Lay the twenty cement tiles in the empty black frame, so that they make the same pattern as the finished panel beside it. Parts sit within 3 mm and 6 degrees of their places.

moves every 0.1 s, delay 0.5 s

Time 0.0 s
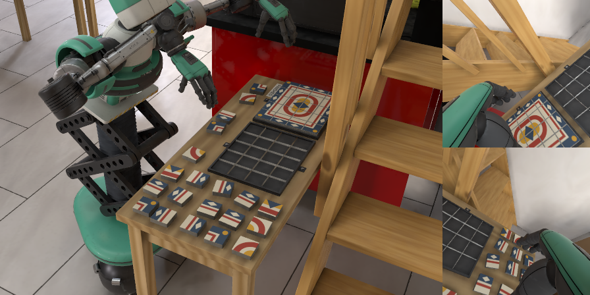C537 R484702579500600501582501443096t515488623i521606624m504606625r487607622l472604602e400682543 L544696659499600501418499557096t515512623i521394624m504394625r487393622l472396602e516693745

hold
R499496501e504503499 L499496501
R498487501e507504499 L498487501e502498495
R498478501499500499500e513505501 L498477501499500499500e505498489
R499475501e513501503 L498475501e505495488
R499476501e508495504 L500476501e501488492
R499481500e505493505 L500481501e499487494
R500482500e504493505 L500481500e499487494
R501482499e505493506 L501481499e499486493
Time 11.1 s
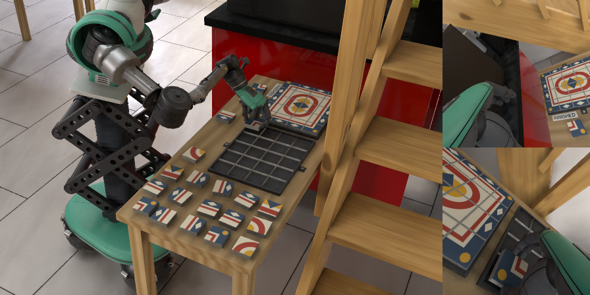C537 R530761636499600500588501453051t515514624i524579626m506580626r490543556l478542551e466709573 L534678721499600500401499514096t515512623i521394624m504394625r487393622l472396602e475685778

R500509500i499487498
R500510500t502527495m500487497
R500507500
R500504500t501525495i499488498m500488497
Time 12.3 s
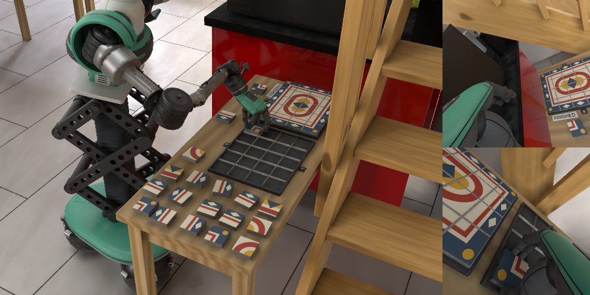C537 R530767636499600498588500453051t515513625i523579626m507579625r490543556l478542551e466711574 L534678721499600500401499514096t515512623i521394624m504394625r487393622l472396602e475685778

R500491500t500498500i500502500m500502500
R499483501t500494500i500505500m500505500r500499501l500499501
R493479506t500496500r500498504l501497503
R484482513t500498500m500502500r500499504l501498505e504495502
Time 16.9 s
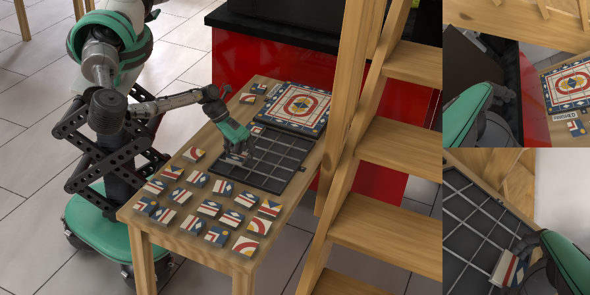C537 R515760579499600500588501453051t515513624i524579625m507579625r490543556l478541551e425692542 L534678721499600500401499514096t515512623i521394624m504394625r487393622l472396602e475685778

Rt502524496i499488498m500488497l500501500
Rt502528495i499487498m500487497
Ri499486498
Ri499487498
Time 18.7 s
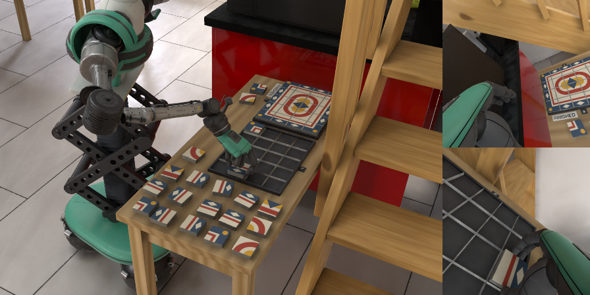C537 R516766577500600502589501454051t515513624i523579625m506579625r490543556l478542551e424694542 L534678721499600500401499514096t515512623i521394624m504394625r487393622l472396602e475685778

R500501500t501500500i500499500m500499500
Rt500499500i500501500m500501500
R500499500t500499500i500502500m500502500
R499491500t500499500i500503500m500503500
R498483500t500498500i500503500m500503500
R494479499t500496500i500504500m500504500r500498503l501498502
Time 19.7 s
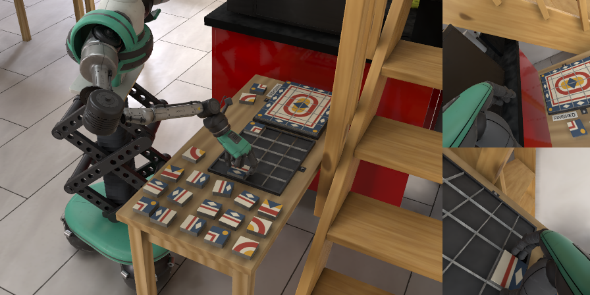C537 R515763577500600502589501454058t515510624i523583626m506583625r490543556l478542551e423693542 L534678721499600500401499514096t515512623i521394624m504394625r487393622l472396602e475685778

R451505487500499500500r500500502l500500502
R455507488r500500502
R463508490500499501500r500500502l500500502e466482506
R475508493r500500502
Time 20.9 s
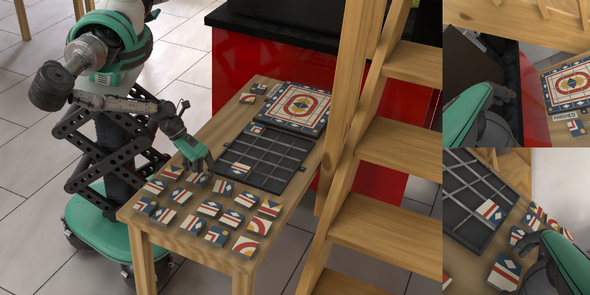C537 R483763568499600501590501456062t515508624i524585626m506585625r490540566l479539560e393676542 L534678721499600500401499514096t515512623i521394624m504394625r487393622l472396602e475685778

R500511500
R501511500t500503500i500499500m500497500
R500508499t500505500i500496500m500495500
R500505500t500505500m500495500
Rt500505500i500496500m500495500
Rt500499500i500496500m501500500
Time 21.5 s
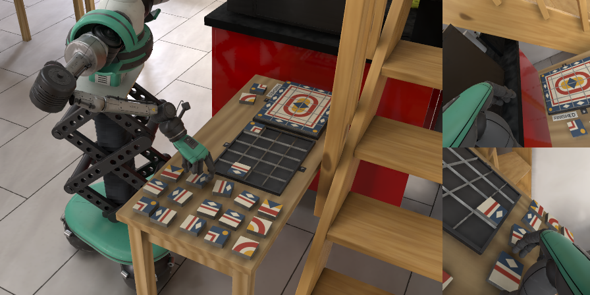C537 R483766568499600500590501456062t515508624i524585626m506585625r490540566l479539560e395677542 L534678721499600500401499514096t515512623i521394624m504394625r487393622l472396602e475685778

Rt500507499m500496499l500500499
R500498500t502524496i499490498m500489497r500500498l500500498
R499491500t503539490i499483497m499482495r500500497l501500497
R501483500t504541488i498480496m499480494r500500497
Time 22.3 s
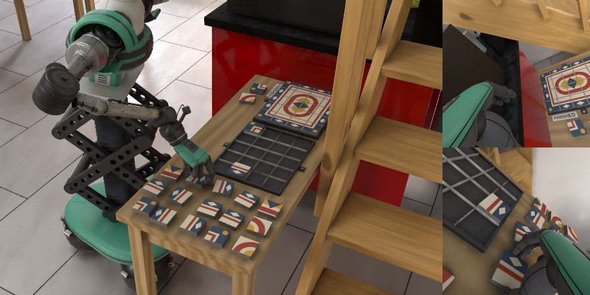C537 R483766568499600500590501456050t515515624i524580625m506580625r490540564l479539558e396677542 L534678721499600500401499514096t515512623i521394624m504394625r487393622l472396602e475685778

R555491516t501521497i500490499m500489498l500500498
R557496517500501500500t500515498i500492499m500492498r500501497l500501498
R557499517t500511499i499494500m500493499
R557499517500501499500t500510499i499496500m500494499
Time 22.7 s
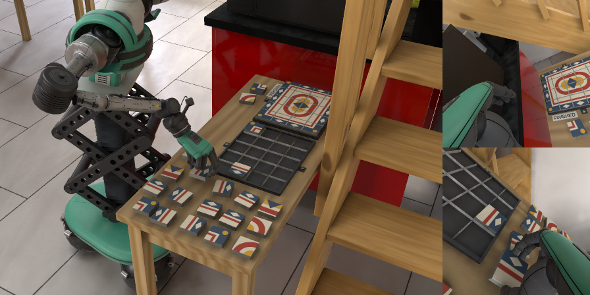C537 R490759570499600500590501456050t515514624i523579625m506579625r490540561l479539555e399679541 L534678721499600500401499514096t515512623i521394624m504394625r487393622l472396602e475685778

R558498517t501515498i499494499m500492498r499502499l500501499e554519514
R557499516t501523496i499490498m500489497e553515518
R558501516t502531493i499486498m499485496l500501500e551513522
R556503516500501499500t502533492i499485498m499484496l500501500e549512526
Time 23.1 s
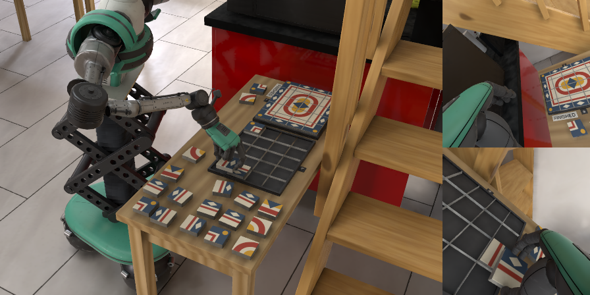C537 R513758577498600500589502455052t515513625i524579625m506579625r491540557l479540552e421690541 L534678721499600500401499514096t515512623i521394624m504394625r487393622l472396602e475685778

R550505514r500501499
R541506511t502530493m500485496l500501499
R529507507t502528494i499486498
R518506504t501525495i499488498m500487497
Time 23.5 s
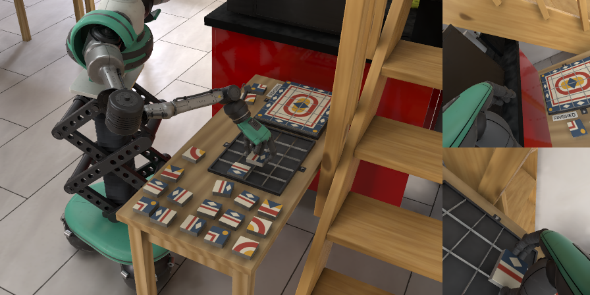C537 R539758585499600501589502455050t515514624i523579625m506579625r490542556l478541552e442697549 L534678721499600500401499514096t515512623i521394624m504394625r487393622l472396602e475685778

R508504501t501521497i499490499m500489498
Rt501519497i499491499m500490498
Rt501517498i500492499
Rm499491498
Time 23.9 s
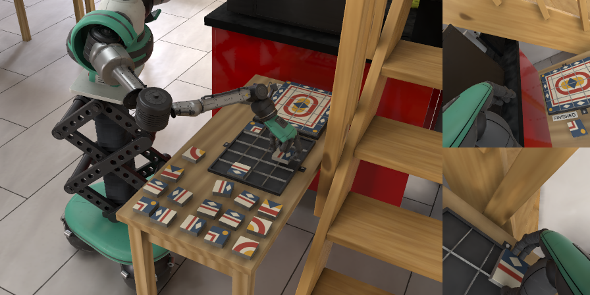C537 R553760589499600501589502454050t515514624i524579625m506579625r490543556l478542551e457701559 L534678721499600500401499514096t515512623i521394624m504394625r487393622l472396602e475685778

Rt501520497i500491499m499490498
Rt501523496i499490499m499489497
Rt502525495i499489498m500487497
Rt502526495i499488499
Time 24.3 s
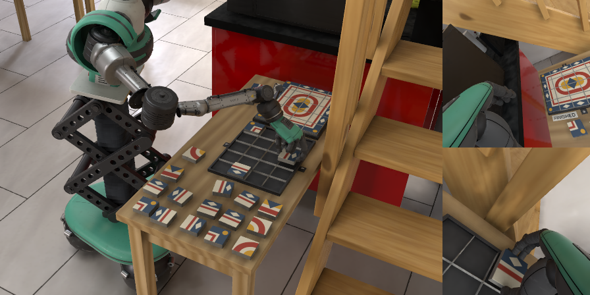C537 R556761590500600501589501454051t515513625i524579625m506579625r490543556l478542551e458702560 L534678721499600500401499514096t515512623i521394624m504394625r487393622l472396602e475685778

Rt502527495
hold
R500500500t502525495i499488498
R500502500499501501500
R500504500t502524496i499489498m499488497
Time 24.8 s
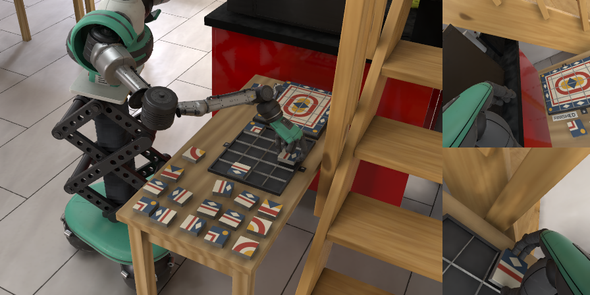C537 R556761590500600501589501454051t515514624i524579625m506579625r490543556l478542551e458702560 L534678721499600500401499514096t515512623i521394624m504394625r487393622l472396602e475685778

R500507500499500501500t502523496
R500509500
R500509500
R500506500
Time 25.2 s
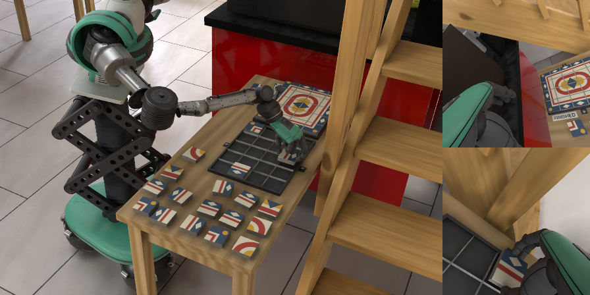C537 R556762590499600500589501454051t515514624i524579626m507579625r490543556l478542551e459702561 L534678721499600500401499514096t515512623i521394624m504394625r487393622l472396602e475685778

R500503500
hold
hold
hold
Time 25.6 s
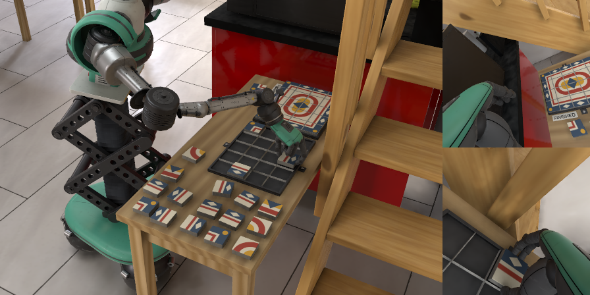C537 R556765589498600499589501454051t516514624i524579625m506579625r490543556l478542551e459703562 L534678721499600500401499514096t515512623i521394624m504394625r487393622l472396602e475685778

R499500500t500512499i500494500m500494499
R499501500t501500500i500499500m500499500
Rt500499500i500501500m500501500
R500498500t500499500i500502500m500501500
R500491500t500499500i500502500m500502500
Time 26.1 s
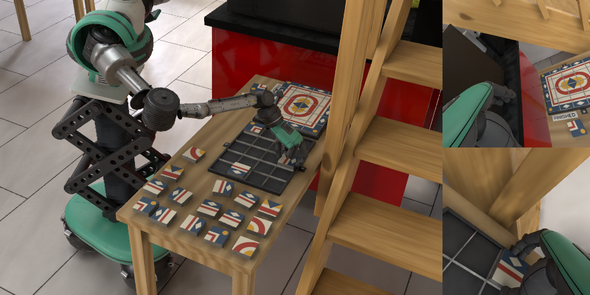C537 R556766589498600499589501454051t516513625i524579625m506579625r490543556l478542551e459703562 L534678721499600500401499514096t515512623i521394624m504394625r487393622l472396602e475685778

R499482500t500498500i500503500m500503500
R493479497t500496500i500504500m500504500r500499504l500498503
R485481492500498500500l500499503
R472486483500496500500t500498500r500498507l501498506e473488476
R460491475500494500500l501499503e460486470
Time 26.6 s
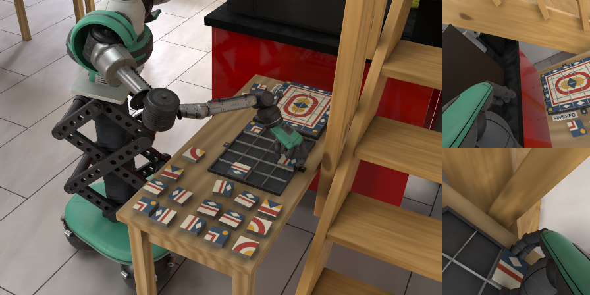C537 R556766589498600499589501454055t516511625i524581626m506581626r490543556l478542551e459703562 L534678721499600500401499514096t515512623i521394624m504394625r487393622l472396602e475685778

R452496471501493500500r500500504e450486469
R449500470501493500500r500500502l500500502e445485472
R449503470501493500500r500500502
R449506470500493500500
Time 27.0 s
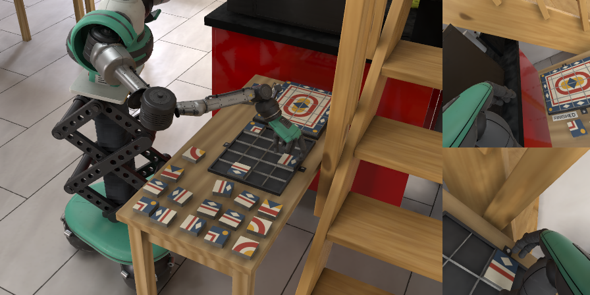C537 R550758586499600499590501456062t516508625i524585626m506585626r490541560l478540554e453700556 L534678721499600500401499514096t515512623i521394624m504394625r487393622l472396602e475685778

R449507470500493501500r500500502l500500502
R450508471501493501500
R456508474501494500500l501500501
R463507478501495500500
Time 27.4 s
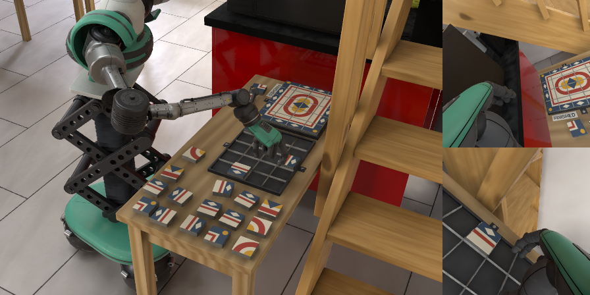C537 R533757575500600500593500464063t516508625i524585626m506585626r490541564l478540557e432694544 L534678721499600500401499514096t515512623i521394624m504394625r487393622l472396602e475685778

R474507485500496500500l501499500
R484507491500497501500
R493505496
hold
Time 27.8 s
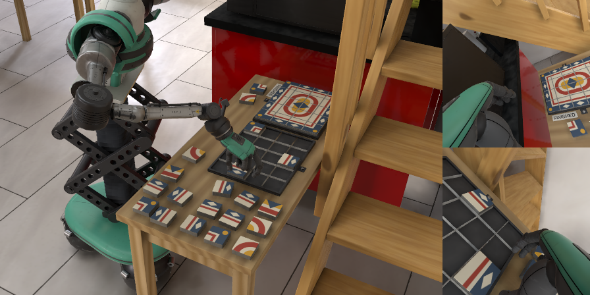C537 R513760563500600500596500473063t516508625i524585626m506585626r490541566l478540559e411685540 L534678721499600500401499514096t515512623i521394624m504394625r487393622l472396602e475685778

hold
hold
R500503501
R500507501500501500500
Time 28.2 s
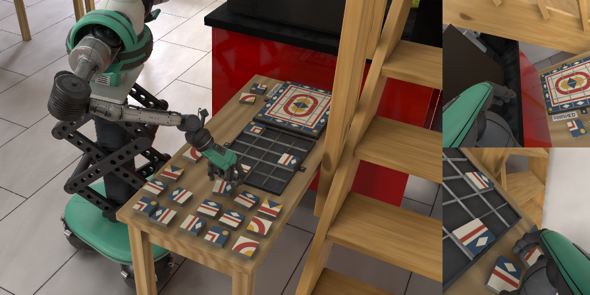C537 R503763557500600500598500478063t516508625i524585626m506585626r490541566l479539559e404682540 L534678721499600500401499514096t515512623i521394624m504394625r487393622l472396602e475685778

R500510501
R500511500t499502500i500498500m500497500
R500508500t499504500i500496500m500495500
R500505499i500496500m500495500
Rt500504500i500495500m500494500
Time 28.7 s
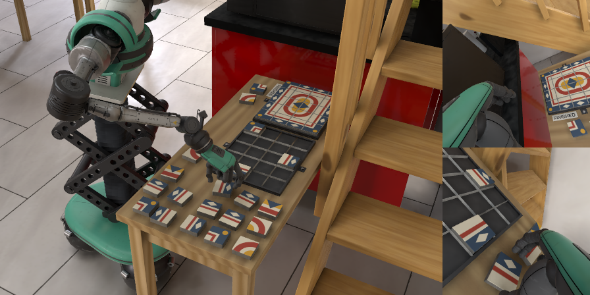C537 R503764557499600500598501478063t516508625i524585626m506585626r490541566l479539559e404682540 L534678721499600500401499514096t515512623i521394624m504394625r487393622l472396602e475685778

Rt500504500i500495500m500499500
R499499501t500501500i500499500m500499500
R499497501t501516498i499494499m500493498r500500498l500501499
R500491500t503531494i498486498m500484496r500500497l500500498
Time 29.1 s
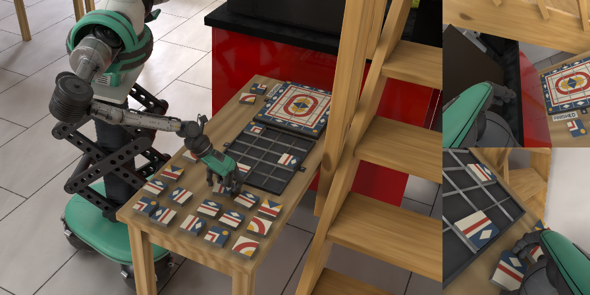C537 R503768557499600500597501477056t515511625i524582626m506581626r490541566l479539559e406683540 L534678721499600500401499514096t515512623i521394624m504394625r487393622l472396602e475685778

R501483500t504541488i498480496m499479493l501500497
R507480502500501500500t503539489m499480494r500500497l501500497
R515480506500502499500i499479496m499479494r500500497
R530484513500504500500t502534492i499481497m500481495r500500497l500500498
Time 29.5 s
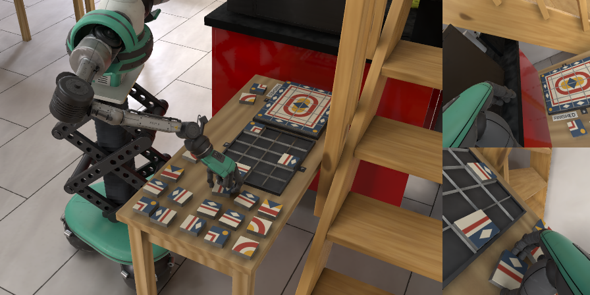C537 R503768557499600500597501477054t515511625i524580626m506580626r490541566l479539559e405683540 L534678721499600500401499514096t515512623i521394624m504394625r487393622l472396602e475685778

R543486517500507500500t501528494i499485498m500484496r500500497l500500498
R552491521500508500500t501521496i499489498m500488497l500500498
R554496522500509500500t500516498i499492499m500491498r500501497l500501498e556522508
R554500522500509500500t500512498i499494499m500493498l500501498e557519513
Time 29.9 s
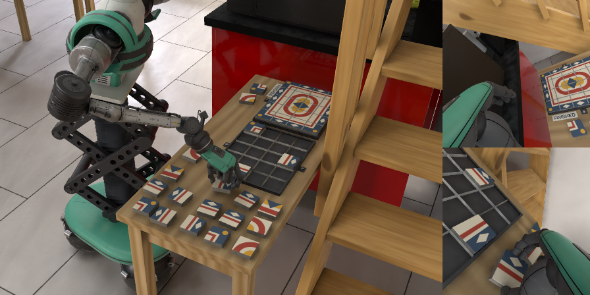C537 R505762558499600500597501476050t515514624i523579625m506579625r490541563l479539556e406683540 L534678721499600500401499514096t515512623i521394624m504394625r487393622l472396602e475685778

R553502521500508499500t500510499i500495500m500494499r500501498
R547505520500507499500t501514499i500494500m500493499r499501498l500501499
R539506516499506499500t501521497i499491499m500489498
R527507511499505500500t502529494i499487497m499486496r499501499
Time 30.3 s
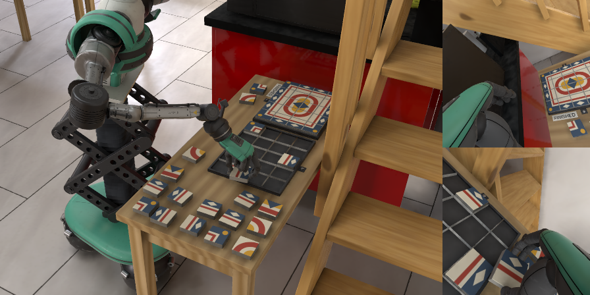C537 R522758565499600501595501468051t515513624i524579625m506578625r490540559l479539554e425691542 L534678721499600500401499514096t515512623i521394624m504394625r487393622l472396602e475685778

R517506507t502528495l500501500
R507504503500502499500t502527495i499487498r500501499
Rt501526495
Rt501525496i499488499m500487497
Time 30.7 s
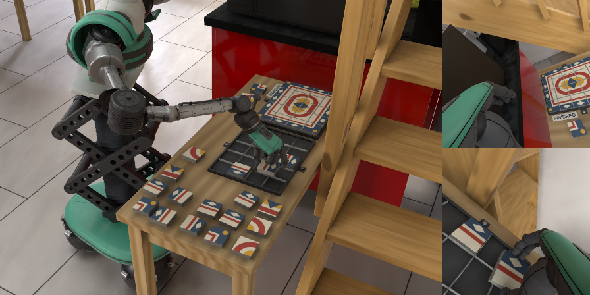C537 R544759575499600501590501456051t515512624i524579626m507579626r490542557l478541552e445698550 L534678721499600500401499514096t515512623i521394624m504394625r487393622l472396602e475685778

Rt501524496i499489499
Rm500488497l500500499
Rt501522496
Rt501521497i499490499m500489498
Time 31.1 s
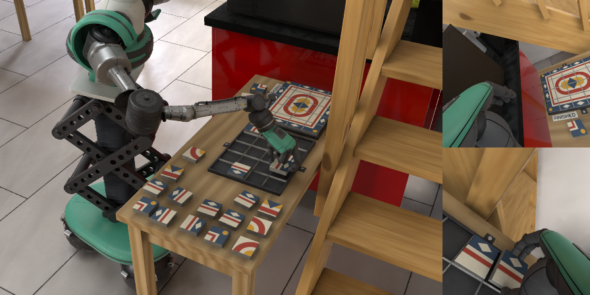C537 R549761577499600501589501453051t515513624i524578625m506578625r490543556l478542551e449700553 L534678721499600500401499514096t515512623i521394624m504394625r487393622l472396602e475685778

hold
hold
R501501499t501520497i499491498
R502504499500499500500t501519497m499489497
R502508499
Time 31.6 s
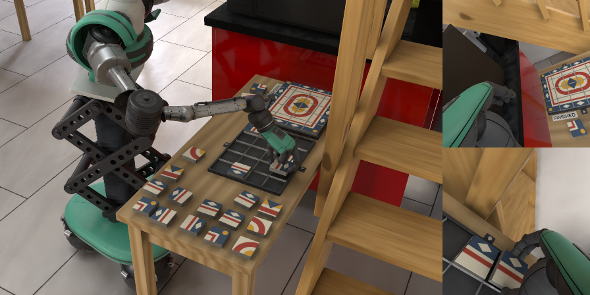C537 R549761577500600501589501453051t514513624i524578626m506578625r490543556l478542551e449700553 L534678721499600500401499514096t515512623i521394624m504394625r487393622l472396602e475685778

R500509499t502520497i499491499
R500508500t502523496i499490499m500488497
R500507500t502525496i499489499
Rm500487497
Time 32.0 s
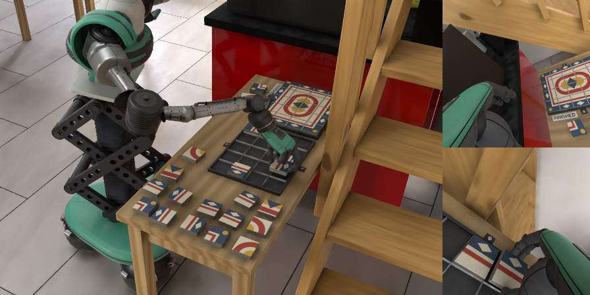C537 R549762576500600501589501454051t515513624i524578625m506578626r490543556l478542550e449700553 L534678721499600500401499514096t515512623i521394624m504394625r487393622l472396602e475685778

hold
hold
R499500501t501518498i500492499m500491498
Rt500506500i500497500m500497500
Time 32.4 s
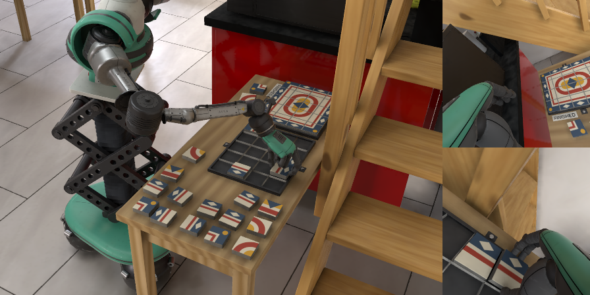C537 R549765576500600501589501454051t515512624i524578625m506578626r490543556l478542550e449701554 L534678721499600500401499514096t515512623i521394624m504394625r487393622l472396602e475685778

R500501500t500499500i500501500m500501500
R500499500t500499500i500501500m500501500
R500491500t500499500i500502500m500502500
R499482499t500498500i500503500m500503500
R497479492t500496500i500506500m500506500r500499501l500499501
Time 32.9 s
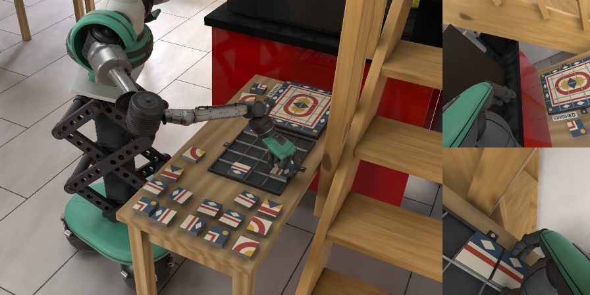C537 R549767576500600501589501454052t515512624i524578626m507578626r490543556l478542550e449702554 L534678721499600500401499514096t515512623i521394624m504394625r487393622l472396602e475685778

R494482482t500498500r500499502l501497503e490488491
R489489464i500503500r500498506l500499504e483488487
R484497449r500499504l501498504e476490485
R481504439l501499505e472493486
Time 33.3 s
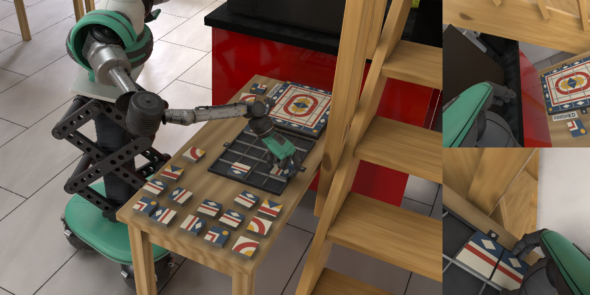C537 R549764576500600501589500454055t515510624i524580626m506580626r490543556l478542550e449701553 L534678721499600500401499514096t515512623i521394624m504394625r487393622l472396602e475685778

R481505438r500498503e475493489
R483507444r500498503l501500503
R485507454r500499503
R490507468l500500501
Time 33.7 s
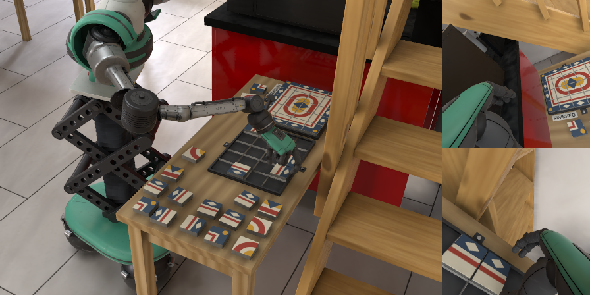C537 R545759563500600501589501454063t515508624i524585626m507586626r490541560l478540554e443697549 L534678721499600500401499514096t515512623i521394624m504394625r487393622l472396602e475685778

R494507479r500501502l500500501
R498504490
R499501497
hold
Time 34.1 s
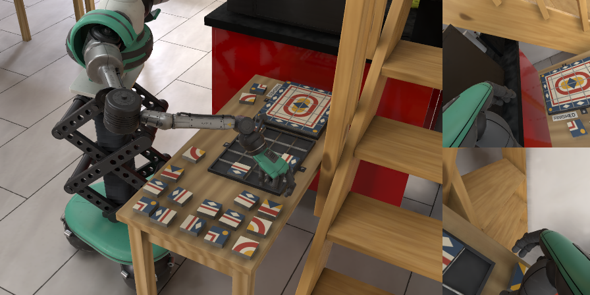C537 R540761542500600501589501454063t515508624i524586626m506586626r490539563l479539558e434694545 L534678721499600500401499514096t515512623i521394624m504394625r487393622l472396602e475685778

hold
hold
hold
R500500501
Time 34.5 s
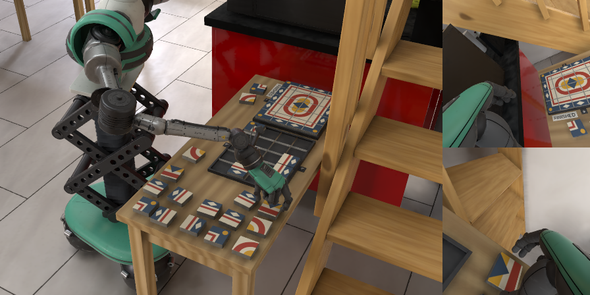C537 R538763535500600501589501454063t515508624i524586626m506586626r490540565l478539559e433695544 L534678721499600500401499514096t515512623i521394624m504394625r487393622l472396602e475685778

hold
hold
R499500500
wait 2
R500503500
R500507499500501500500
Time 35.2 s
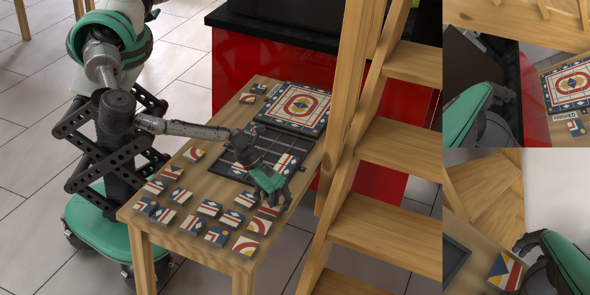C537 R537763535500600501589500454063t515508624i524586626m506586626r490540565l478539559e433695544 L534678721499600500401499514096t515512623i521394624m504394625r487393622l472396602e475685778

R500510499
R500511499t500502500i500498500m500497500
R500508500t500505500i500496500m500495500
R500505500m500495500
Rt500504500i500496500m500494500
R499500501t500504500i500495500m500499500
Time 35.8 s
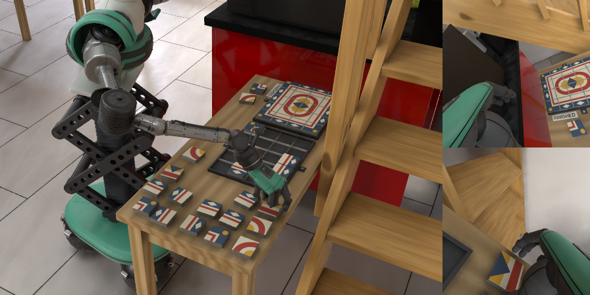C537 R537765535500600501589500454063t515508624i524586626m506586626r490540565l478539559e433696545 L534678721499600500401499514096t515512623i521394624m504394625r487393622l472396602e475685778

R499499501t500501500i500499500m500498499
R499497500t501516498i499493499m500492498r500500499l500501499
R500490500t503531493i498486497m499484495r500500497l501500497
R500483501500499500500t504542488i498480496m499479494l501501497
